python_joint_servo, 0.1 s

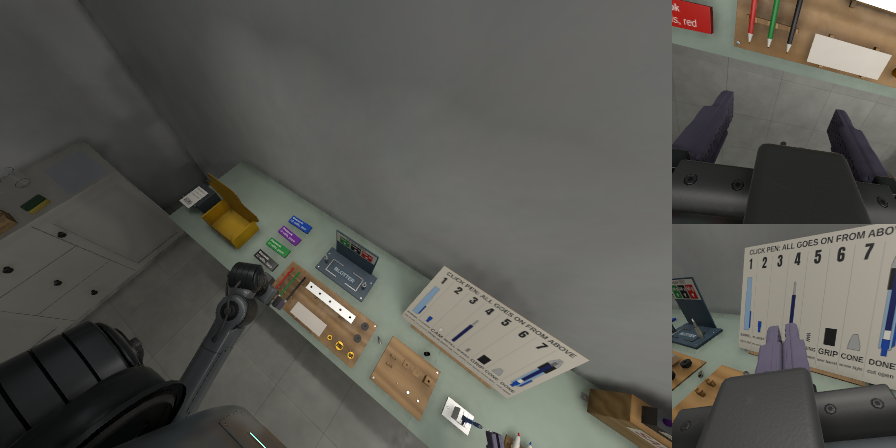R joints -18 58 -64 75 74 37 71, 283 -401 202, 90 44 0, 44 -90 0, 5. L joints -32 -4 10 132 15 -99 -25, 234 314 211, 0 0 -100, 0 -100 0, 94. Torso joints 693. Base. Camera 216 37 969, 42 28 -86, 55 -84 0
right.servo_j([-0.310, 1.012, -1.125, 1.304, 1.297, 0.641, 1.241])
right.gripper.move(0.005)
left.servo_j([-0.566, -0.062, 0.176, 2.297, 0.263, -1.736, -0.442])
left.gripper.move(0.094)
torso.move(0.693)
base.move(0.000, 0.000, 0.000)

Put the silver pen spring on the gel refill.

right.servo_j([-0.315, 0.973, -1.093, 1.261, 1.281, 0.671, 1.228])
right.gripper.move(0.006)
left.servo_j([-0.566, -0.062, 0.178, 2.297, 0.264, -1.736, -0.443])
